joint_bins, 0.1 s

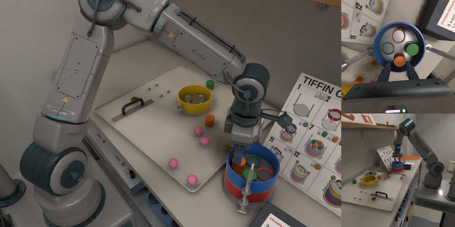R joints -22 37 -66 110 39 60 -3, 467 -212 128, 0 0 -100, -85 -53 0, 41. Torso joints 515. Base. Camera 55 -482 668, 45 62 -64, 79 -62 -5

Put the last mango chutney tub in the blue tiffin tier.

119 130 128 127 130 129 136 96 128 128 128 128
